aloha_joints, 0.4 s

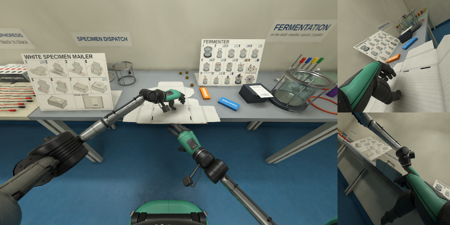R joints -11 30 -28 121 2 -10 15, 415 -29 811, 56 40 -73, 60 41 69, 96, tips 15 -12 123, 21 104 125, 4 107 125, -12 104 123, -27 100 105. L joints 56 20 -58 75 68 -36 -21, 610 -56 850, 22 -31 -92, -53 76 -38, 41, tips 14 -20 124, 21 -76 125, 4 -76 125, -12 -77 122, -28 -78 109. Torso joints 245. Base. Head 0 40. Camera 134 1 1297, 68 0 -73, 0 -100 0
[0.983, 0.352, -1.004, 1.314, 1.183, -0.625, -0.369, 0.43, 0.014, -0.020, 0.124, 0.021, -0.076, 0.125, 0.004, -0.076, 0.125, -0.012, -0.077, 0.122, -0.028, -0.078, 0.109, -0.198, 0.522, -0.487, 2.119, 0.030, -0.176, 0.262, 1.00, 0.015, -0.012, 0.123, 0.021, 0.104, 0.125, 0.004, 0.107, 0.125, -0.012, 0.104, 0.123, -0.027, 0.100, 0.105, 0.245, 0.000, 0.000, 0.000, 0.000, 0.698]

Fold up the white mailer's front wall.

[0.965, 0.342, -1.008, 1.285, 1.202, -0.597, -0.411, 0.56, 0.014, -0.007, 0.126, 0.021, -0.076, 0.125, 0.004, -0.076, 0.125, -0.012, -0.077, 0.122, -0.028, -0.078, 0.109, -0.085, 0.506, -0.473, 2.223, 0.077, -0.534, 0.277, 1.00, 0.016, -0.012, 0.124, 0.021, 0.106, 0.125, 0.004, 0.110, 0.124, -0.013, 0.109, 0.120, -0.028, 0.106, 0.101, 0.245, 0.000, 0.000, 0.000, 0.000, 0.697]
